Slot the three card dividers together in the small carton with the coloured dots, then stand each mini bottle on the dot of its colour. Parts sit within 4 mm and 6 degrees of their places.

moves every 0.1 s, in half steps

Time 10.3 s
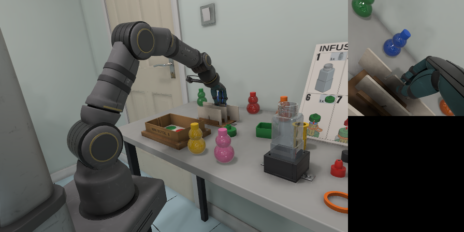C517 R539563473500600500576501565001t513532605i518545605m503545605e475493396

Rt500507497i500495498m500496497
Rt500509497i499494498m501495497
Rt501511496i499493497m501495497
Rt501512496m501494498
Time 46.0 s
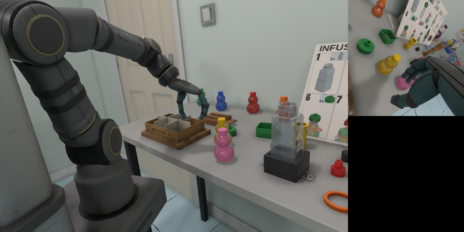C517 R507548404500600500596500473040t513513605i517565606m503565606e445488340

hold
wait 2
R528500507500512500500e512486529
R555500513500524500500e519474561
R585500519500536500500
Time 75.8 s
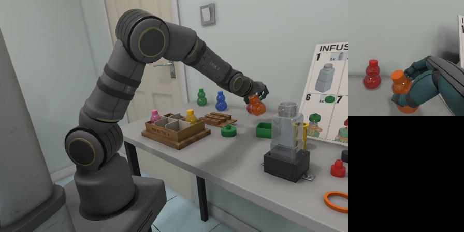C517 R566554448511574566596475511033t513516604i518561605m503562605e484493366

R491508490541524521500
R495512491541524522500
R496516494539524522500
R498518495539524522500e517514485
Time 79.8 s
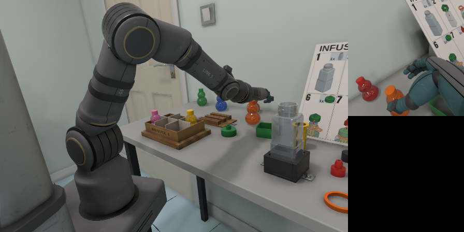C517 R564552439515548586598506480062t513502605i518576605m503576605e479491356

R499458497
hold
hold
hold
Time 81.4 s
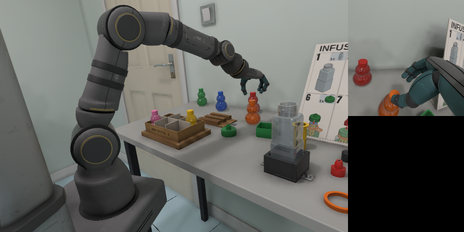C517 R565546446510590543599489499038t513514605i518564605m503566605e471487381

R502514518452488492500
R502510512466492493500t500499500i500502500
hold
hold
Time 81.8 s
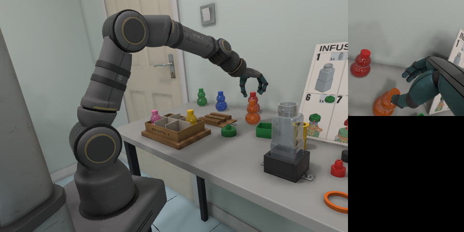C517 R565548448512595527599486505040t513513604i518566605m503566605e472488386

hold
hold
R499518502t500503500i500497500m500498500
R497536501t500505500i500495500m500495500
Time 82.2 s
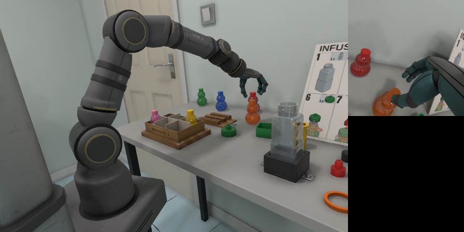C517 R565548448512596527599486505039t513514604i518565605m503566605e473489386

R497546501t500505500
R498546499t500505500i500495500m500495500
R500532500500498500500t500504500i500496500m500495500
Rt500504500i500496500m500495500
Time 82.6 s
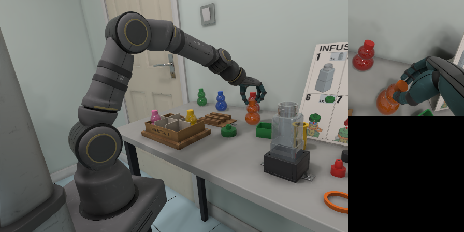C517 R565556448512596527599486506026t513520605i518558605m503558605e473489388

Rt500504500i500496500m500495500
Rt500504500i500496500m500495500
Rt500504500i500496500m500495500
Rt500499500i500501500m500495500
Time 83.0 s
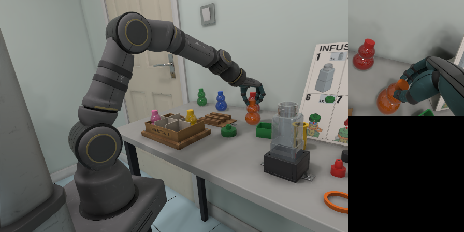C517 R565556448512596527599486506019t513522605i518555605m503553605e474490388

Rt500505498i500498499m500499499
R500496500t501512497i500493498m500498499
R500470500t501517495i499490497m501497498
R500438500500502500500t500512497i499493498
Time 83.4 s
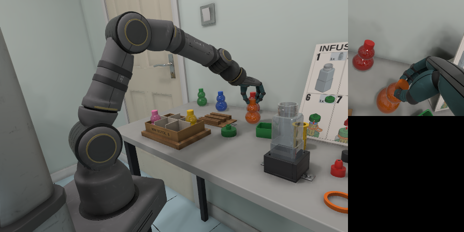C517 R565554448512596527599486506017t513524604i518554605m503554605e473489388

R492400499500510500500i499493498
R480378496500520500500
R451376489500528500500
R420390479500532500500
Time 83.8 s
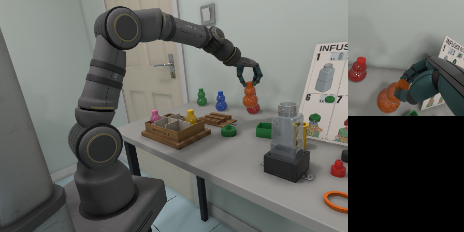C517 R561536447515596526599486496017t513524604i517554605m504554605e468487385

R389424471500534500500t501512496i500492498m500495498
R368456463500534500500t501514496i500491498
R359480459497534501500t501516495i500490497m500494498
R353492457497534501500i499489497
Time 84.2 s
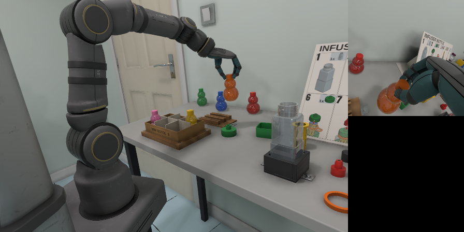C517 R541529441519596523597486478016t513525604i518554605m503553605e454482378

R352498457497536501500t502516495
R351500458500536500500i499490497e426498443
R351502458500536500500
R353504459497536501500
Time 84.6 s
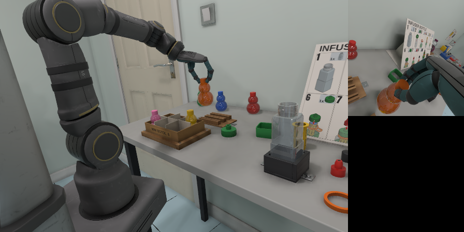C517 R517528434523595519590486460016t513524604i518554605m503553605e442481368

R353514459497536501500
R363526461497534501500
R394544469497528501500
R431554479499522502500
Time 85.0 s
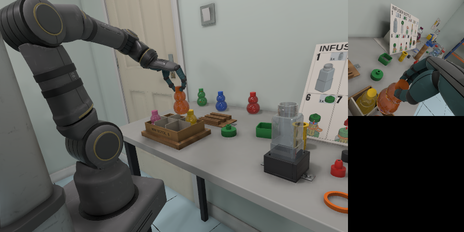C517 R497532428526595514582486445016t513524604i518554605m503553605e435482361

R463546490499514502500
R484528496
Rt501511497i500493498m500496499
hold
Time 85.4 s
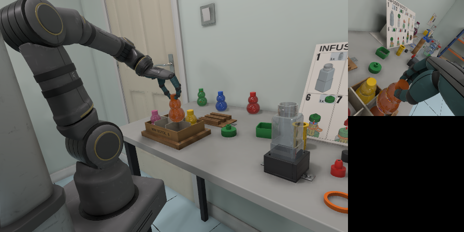C517 R494537427527595513580486441016t513524604i518554605m503553605e435482361

hold
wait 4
R503500503
hold
hold
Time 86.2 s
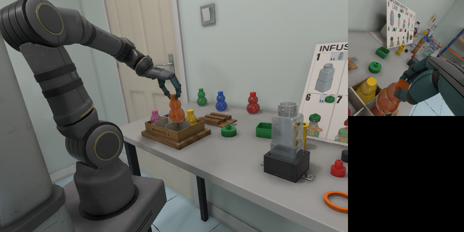C517 R494537427526596513580486441017t513524604i518554605m503553605e435482362

R502500501
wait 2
R500526500497500501500
R498554499
R498580499497500503500
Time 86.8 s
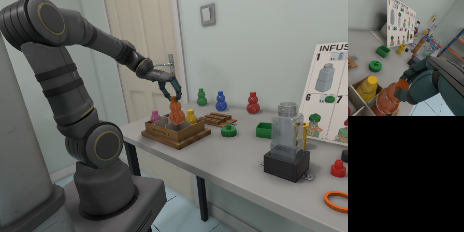C517 R494540427526596512580486441017t513524604i518554605m503553605e436482363

R500590500
R500580500
R500560500
R501534498
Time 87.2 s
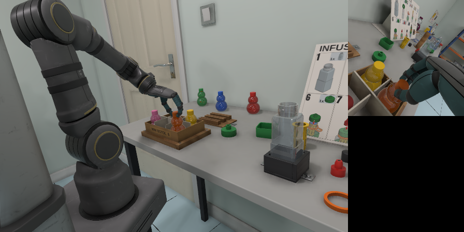C517 R494553427525596511580486441017t513524604i518554605m503553605e439481366

hold
hold
hold
hold
Rt501508498i499495498m500497498
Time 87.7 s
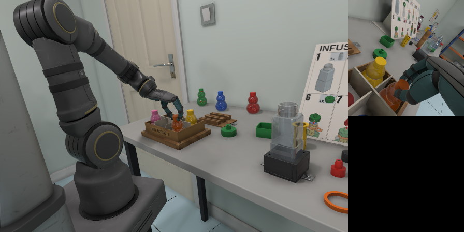C517 R494555427525596511580486441017t513524604i518554605m503553605e439481367

R501498503t500503499i500498499m500499499
Rt500499500i500501500m500501500
Rt500499500i500501500m500501500
R502498501t500499500i500502500m500502500
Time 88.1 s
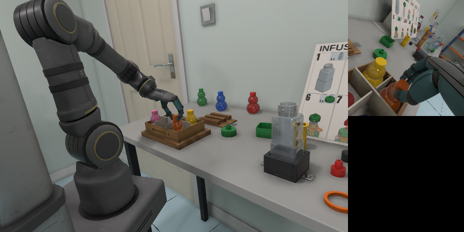C517 R494555427525596512580486441020t513522604i518555605m503554605e439481367

R502492501t500498500i500502500m500503500
R507470505500498500500t500494500i500505500m500507500
R513450516500494500500t500491500i500509500m500510500
R536448546500486500500t500493500
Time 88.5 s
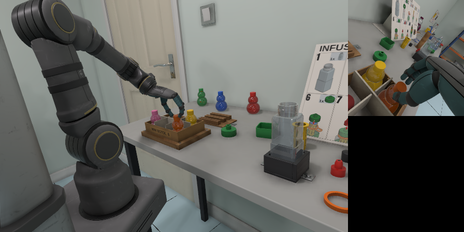C517 R494553428525596512580486442028t513519604i518559605m503559605e438481366

R559458579500476500500
R579476606500468500500
R587488618501464498500
R591496624503464499500m501500500
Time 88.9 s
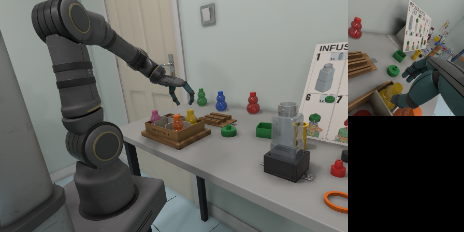C517 R504546442523596515588486454039t513513604i518566605m503566605e446481374

R591500624503462499500
R593502625503462499500
R593502625503462499500
R593502625503462499500
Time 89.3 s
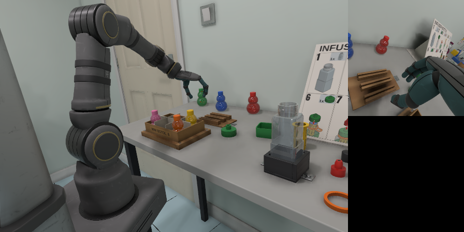C517 R518546462519596520595487473040t513513604i518566605m504566605e458484386

R593502625503462499500
R593500625503462499500
R593500625503462499500
R590502626503462499500
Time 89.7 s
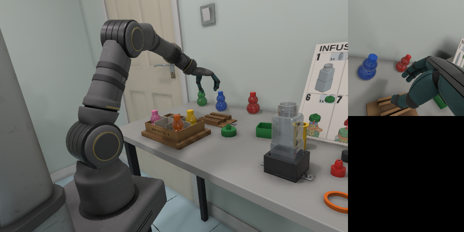C517 R532546482514596523599487492040t513513604i518566605m504566605e470492398

R589504623503464499500
R577510605503468497500
R562516583503474497500
R539514550
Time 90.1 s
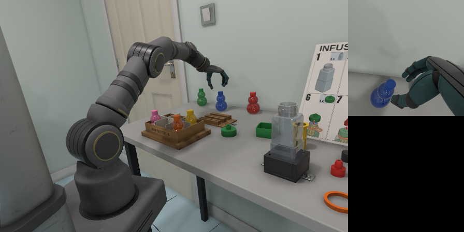C517 R544547499510596526599487510040t513513604i518566605m504566605e479508411

R522508526
hold
R503500503
hold
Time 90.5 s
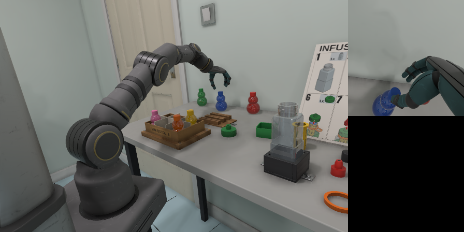C517 R547548502510596527598486513040t513513604i518566605m504566605e481512414

hold
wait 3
R499498497
hold
hold
